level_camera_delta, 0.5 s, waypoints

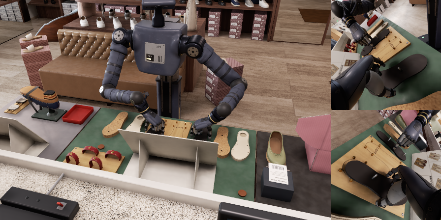R -73 957 1253, -10 99 1, 95 10 -29, 56, tips 15 -2 125, 15 95 126, 7 43 74, -10 40 66, -21 39 60. L 176 957 1208, -1 100 0, 96 1 -27, 54, tips 15 0 124, 15 -94 125, 6 -43 75, -10 -40 66, -21 -39 59. Camera 988, -1 55 84, 100 1 0

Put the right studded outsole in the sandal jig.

R500500500500500500486t500511500i500492500m499500500r500500500l500500500 L500500500500500499501t500501500i500500500m500500500r500500500l500500500
